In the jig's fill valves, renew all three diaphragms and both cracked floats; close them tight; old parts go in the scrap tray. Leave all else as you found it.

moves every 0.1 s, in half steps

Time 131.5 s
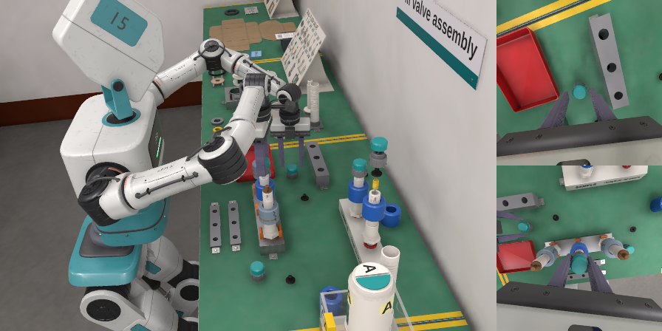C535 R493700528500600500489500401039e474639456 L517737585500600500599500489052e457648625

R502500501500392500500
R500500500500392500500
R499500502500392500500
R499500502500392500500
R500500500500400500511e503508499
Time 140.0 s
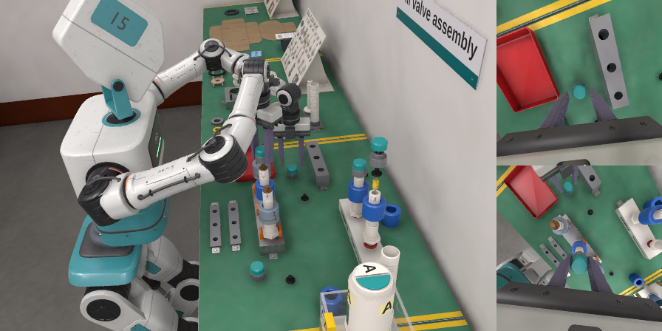C535 R493691528500600500574500433039e474640457 L517737585500600500599500489052e457648625

hold
R509486484500504500500
R521476466500506500500
R535490442500510500500
R544516426500512500500
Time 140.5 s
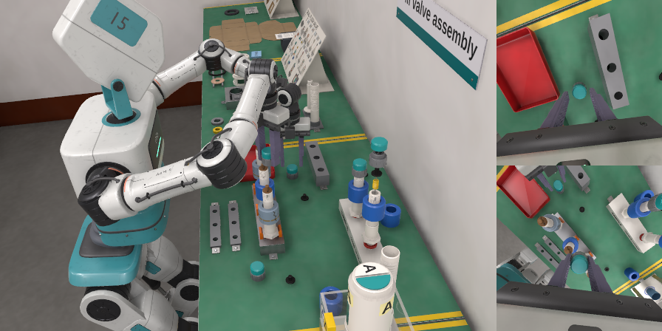C535 R499688519500600500570500428039e474640452 L517737585500600500599500489052e457648625

R548534421500512500500
R546544423498514499500
R544550426498514499500
R543554428500512500500
R542560432500512500500
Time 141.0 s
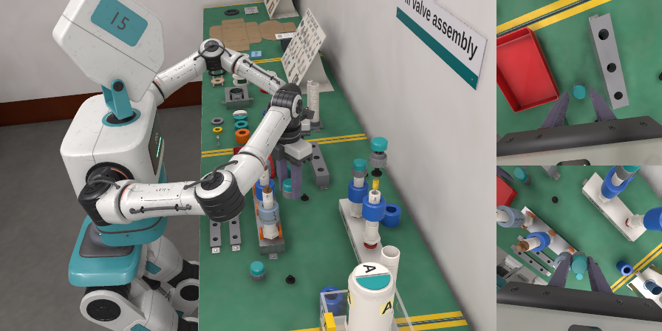C535 R512702497500600501560501420039e472648436 L517737585500600500599500489052e457648625

R540566435498512499500e490528459
R537570440498512499500
R534572443500514500500
R531576448500514500500
R527582453498512499500
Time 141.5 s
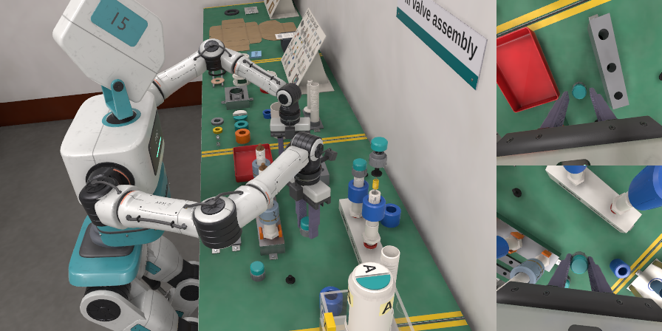C535 R521723482499600500550500413039e470658427 L517737585500600500599500489052e457648625

R525588461499512497500
R519590469501514498500
R512586479500512500500
R508578488500510500500
R502556497
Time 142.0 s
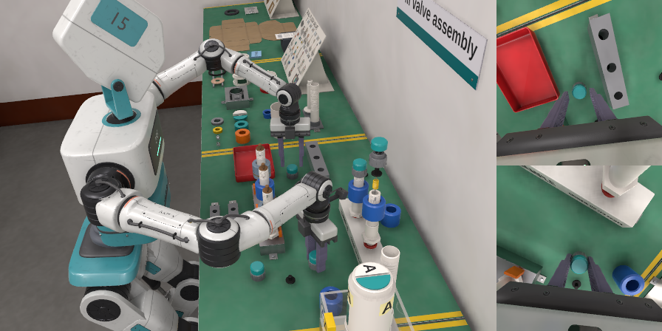C535 R525746475499600500540500408039e470669425 L517737585500600500599500489052e457648625

R500532500501500498513
R500512500
hold
R500500500
hold
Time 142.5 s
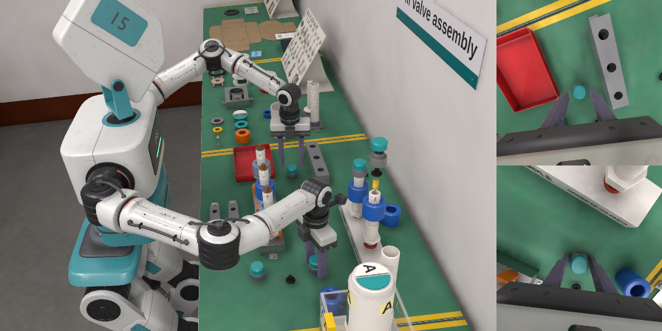C535 R525749475500600500541500409052e470671425 L517737585500600500599500489052e457648625

hold
R500496500
R500470500
R500442500500502500500 L500494500
R501422503501506496500e495458489 L499468494e495480497
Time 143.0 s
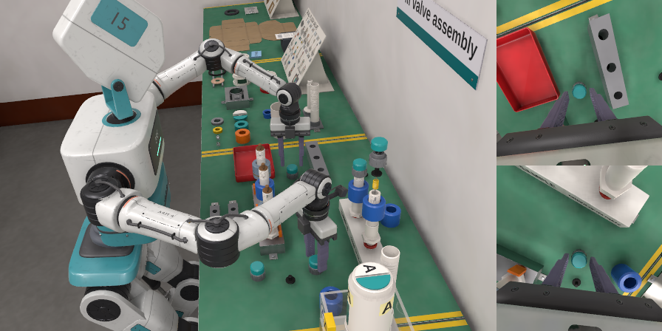C535 R525740475501600501540500408052e469668424 L517736585500600500599500489052e457647625

R501412503504508491503 L496438488500500500497e492466494
R498404503506512485500 L493420471e492460490
R493400507506516480510 L488412455e495458482
R488400511506516480500 L485416441e499460473
R480402515506516480506 L482424431500500500490e502462465
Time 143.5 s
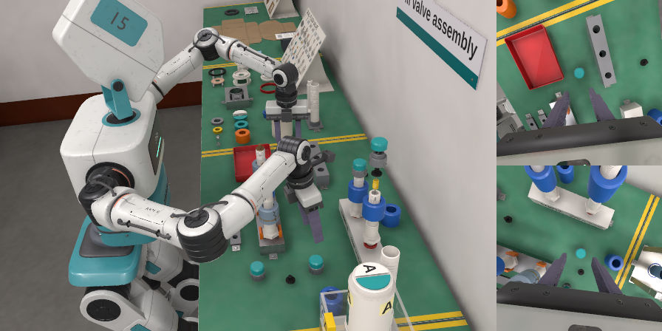C535 R523713477518598505527500404068e464656417 L514714573501600500599500489040e456637621

R471406521506516480500 L480432423e504462459
R461412524505518479507 L478438419499500502496e508466454
R451422529505518479500 L479444415e508470450
R440434534505516479503 L478450412500500500500e509472445
R430450541503516478500 L476454408e508474440
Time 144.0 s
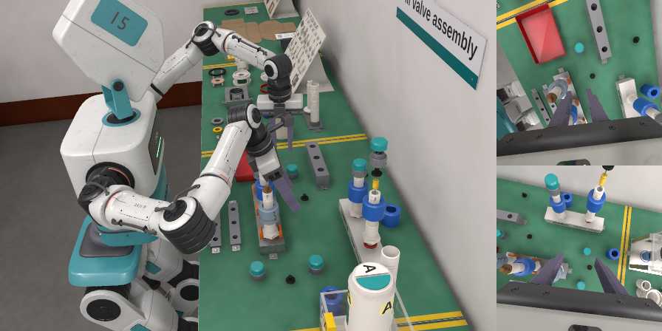C535 R509691485540591504511500401078e458646413 L508698550500600500599500489035e457627607

R422466546503516478500 L475460407e507478437
R421486547502518480500 L476464408e505482433
R421502547501518481500 L477468404e504484427
R425524548499516480500 L475474402e504488425
R435544548500516478500 L474478401e502492423
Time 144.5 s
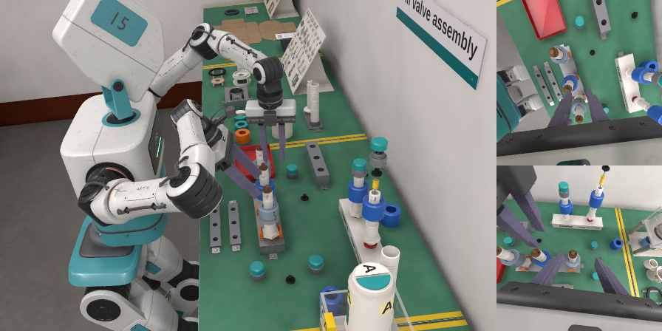C535 R488691499560580496494499400078e462635425 L501689523500600501599500489035e459622587

R457566541500518478500e538474609 L475488400e500498420
R482580529499518480500e529480615 L477500404e497504420
R516582511496516481500e518486597 L480516423
R546576498498514482500e515504566 L488528448
R557566491500510490500 L495522472
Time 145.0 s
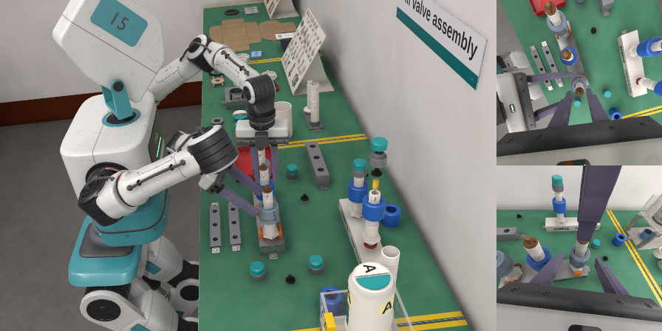C535 R491712503573567484479500402078e470631453 L495691502500600501599500489035e459624568

R555556487
R544540489
R529526493
R514512497
hold
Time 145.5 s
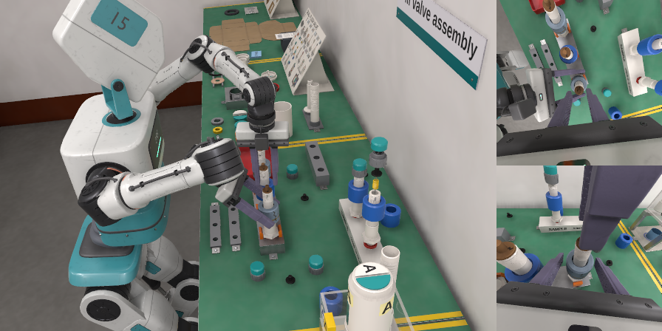C535 R499720501572567484478500402078e473637451 L495692502500600500599500489035e459624567

R500500500
R500500500500500500471
hold
hold
hold
hold
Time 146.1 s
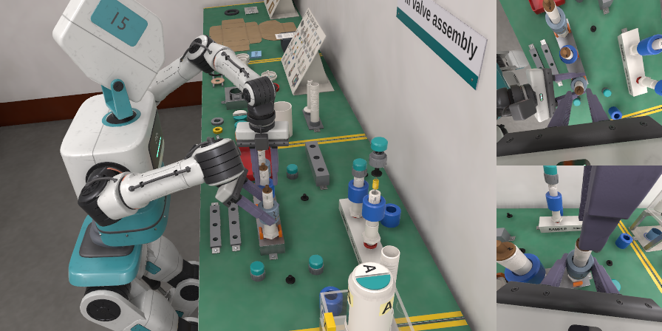C535 R499720501572567484478500402055e473637451 L495692502500600500599500489035e459624568

hold
R500500500500498500492
hold
hold
L500514500
L502526501
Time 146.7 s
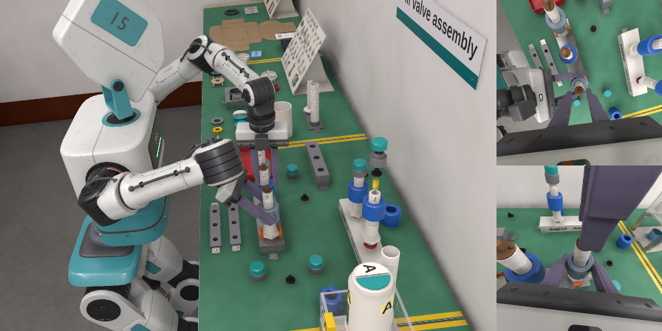C535 R499720501573567485479500402055e472637450 L495693502500600500599500489035e459625568

L502526501
L500518500
L498510499
L500504500
hold
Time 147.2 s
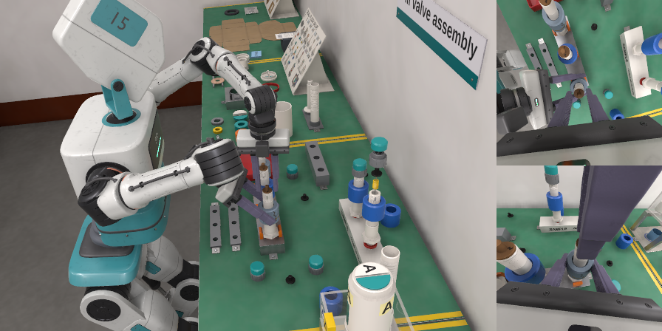C535 R499720501573567484479500402055e472637450 L495697502500600500599500489035e460626568

L500500500500500500472
hold
hold
hold
hold
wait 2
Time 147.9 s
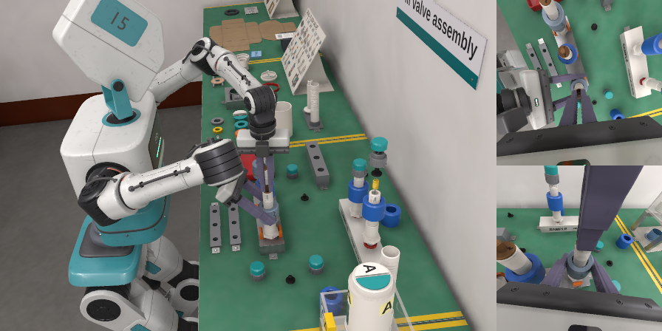C535 R499720501573567484479500402055e472637450 L495697502500600500599500489009e460626568

L500500500500500500497
L500500500500500500497
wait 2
L500494500
L500488500
L500482500
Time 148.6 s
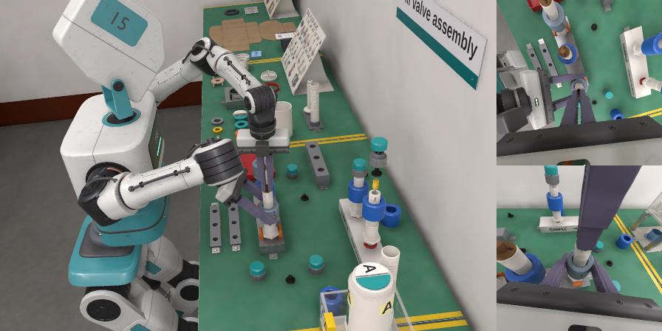C535 R499720501573567484479500402055e472637450 L495697502500600500599500489007e460626568

L500478500
L500476500
L500480500
L500488500
hold
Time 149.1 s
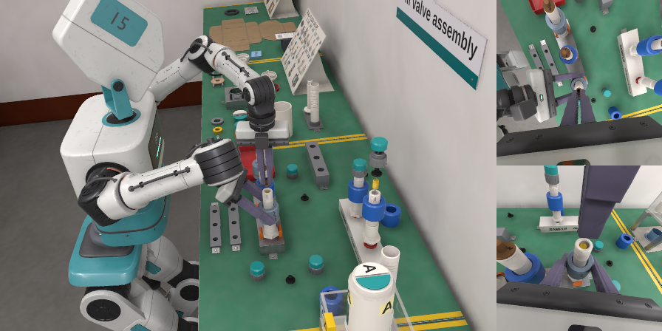C535 R499720501573567484479500402055e472637450 L495691502500600500599500489007e459625568

hold
R500500500500500500523 L497474515
L493450531
L486450559e483464556
L479464583e480464581
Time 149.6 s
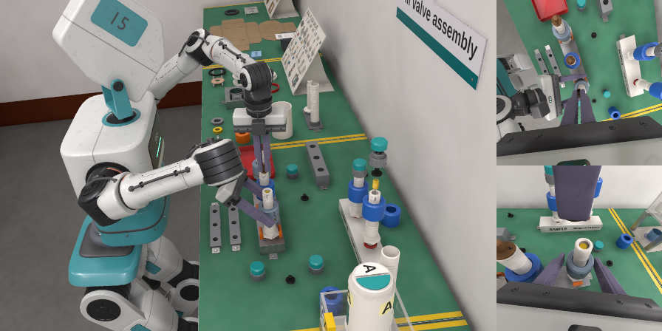C535 R499720501573567485479500402078e472637450 L494683509501600500599499489007e457620575

L477480596e482474597
L475494599e480486598
L477506601e478494599
R497498501 L477514601e476502595
R479482505 L476522598e473510591
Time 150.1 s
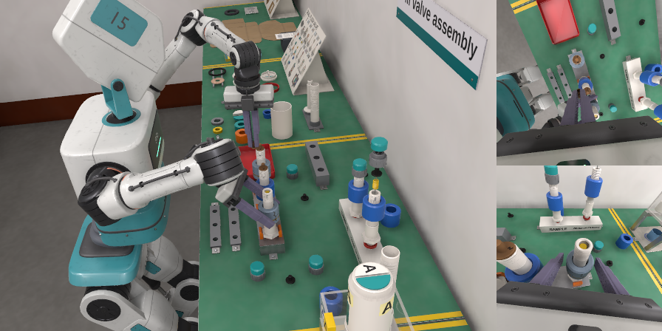C535 R499720501573567485479500402078e472637450 L487682537501600499599499489007e451616603

R462464510 L477530596e471516587
R449452513500498500500 L477536593e469522583
R445450520500496500500 L478540592e467526579
R447454541500490500500 L478548587e466532574
R456464564500482500500 L481554584e467536569
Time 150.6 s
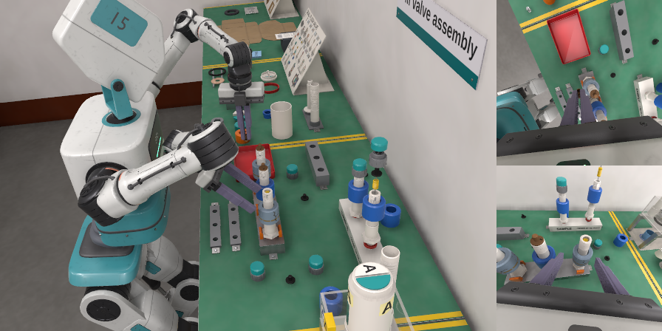C535 R486708507573567488484500401078e469630456 L481693562501600500599499489007e441623627

R476486583500480500500 L481560580e467540565
R501508590500480500500 L483566573e467544558
R525530573500480500500 L485576567e469546552
R545544548500484500500 L485580560
R552550524500490500500 L489586548
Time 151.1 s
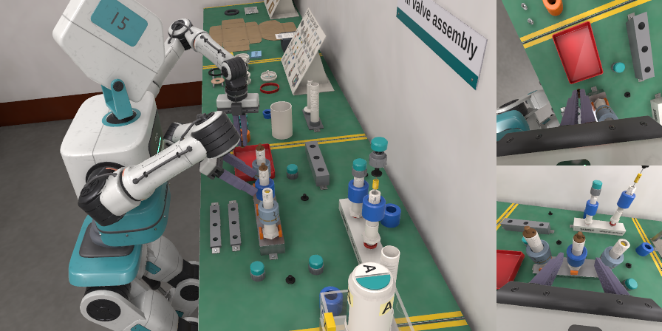C535 R488712527574567501501500400078e471632468 L476713582500600500599500489007e432636643

R550548508 L491592540
R540536501 L492594529
R529524501500500500472 L496594517e508550513
R516512499 L499584509
L501572503
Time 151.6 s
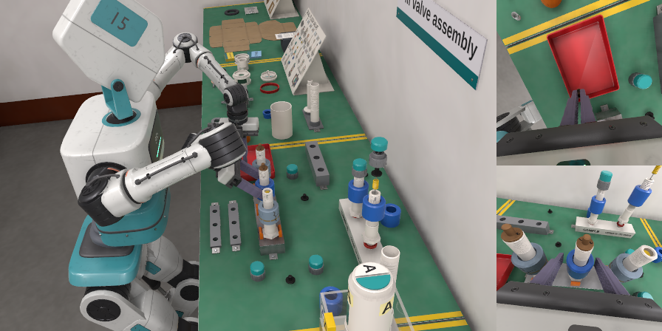C535 R498720528574567502503499400074e473638467 L475738589500600500599500489007e433649648

L500550500e512532501
L500532500500500500514e505528503
L500514500
hold
R500500500500500500490 L500500500
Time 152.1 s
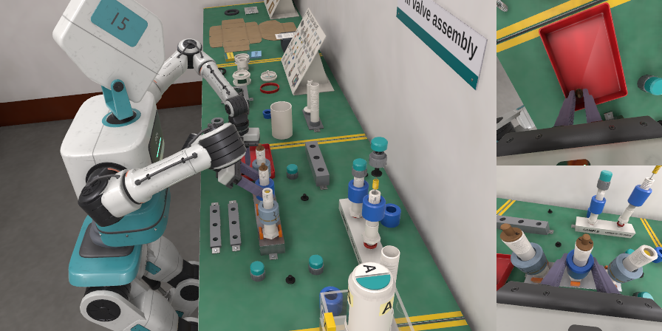C535 R498720528574567502503500400056e473638467 L475746589500600500599500489021e435654648

hold
L500500500
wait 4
L500494500
L500468500500502500500
L501440498500506500500
L502416494500514500500
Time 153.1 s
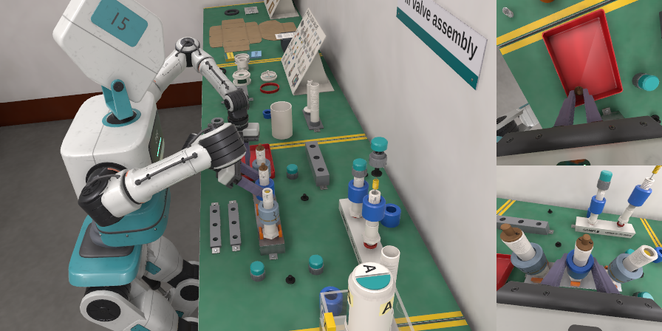C535 R498720528574567502503499400056e473638467 L475739589500600500599500487021e433652648

L504402488500522500504
L508398479500524500500e502458487
L509402470500524500508e513454477
L511406459502524501500e523452470
L514410451502524501504e529452462
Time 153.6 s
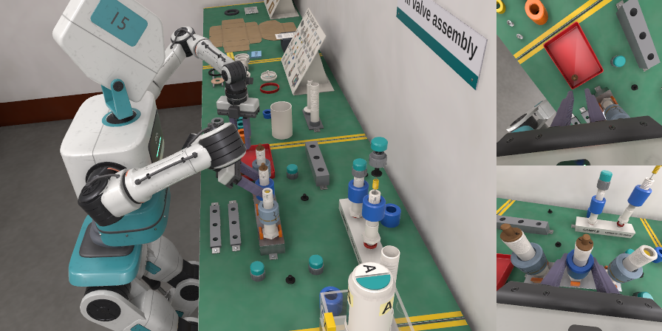C535 R497720528574567502503499400056e473638467 L477712582501600500594499465029e434641644

L518416442500524500500e535454453
L520420436499524502500e536456447
L523428428499524502500
L525436422500524500500
L527444416500524500500
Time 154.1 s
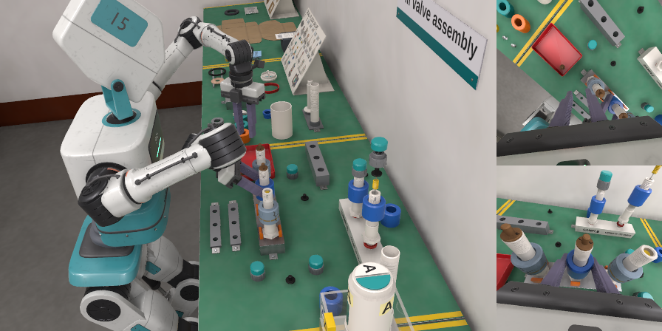C535 R498720528574567502503499400056e473638467 L483690563500600500583500444033e445629628

L527454412500524500500
L528468407498524499500e539476415
L530480404498524499500e536482413
L532502405498524499500
L528526410498522499500
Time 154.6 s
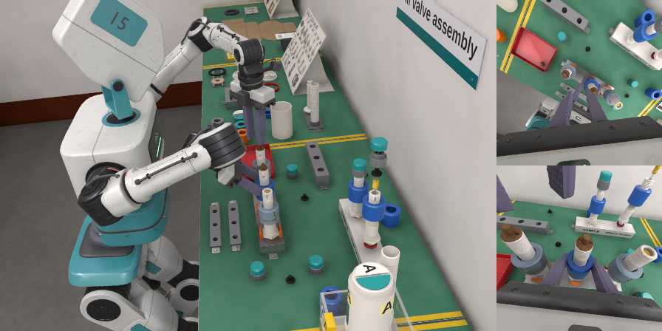C535 R497720528574567502503499400056e473638467 L490683537499600500568501426033e457624604

L521544439499520497500
L510552468499516497500
L504534488498508499500
L502510497
hold
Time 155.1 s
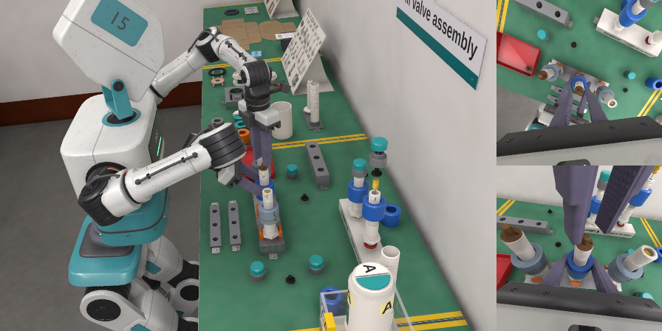C535 R498720528574567502503499400056e473638467 L493692528500600500559500419033e462629596

hold
hold
hold
L500514500
L502526501
L502526501
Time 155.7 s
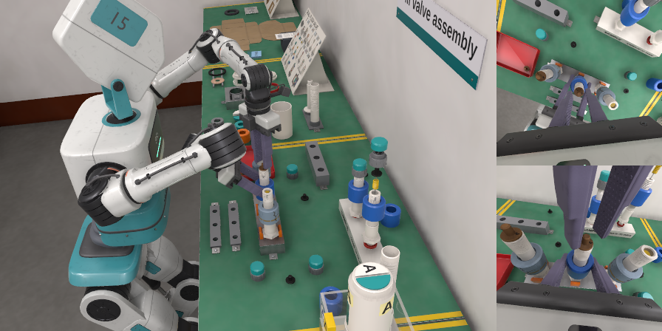C535 R498720528574567502503499400056e473638467 L494695528500600500559500419033e462630596

L500520500
hold
L502504501
L500500500500500500474e497494498
L500500500
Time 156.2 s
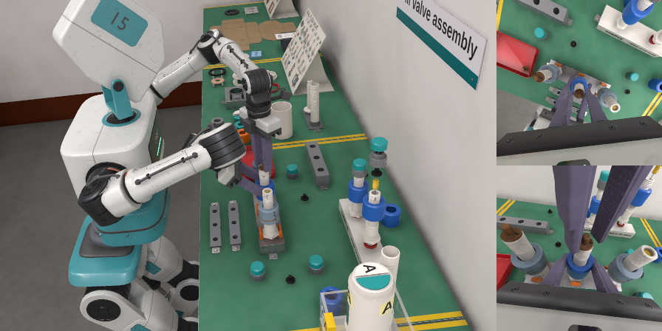C535 R498720528574567502503499400056e473638467 L494697528500600500559500419033e462630597

hold
hold
hold
hold
hold
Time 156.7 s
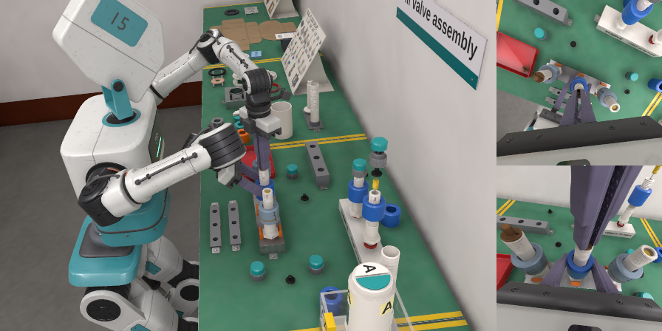C535 R498720528574567502503500400056e473638467 L494697528500600500559500419007e462630597

L500494500
L500488500500500500497
L500482500
L500478500
L500476500
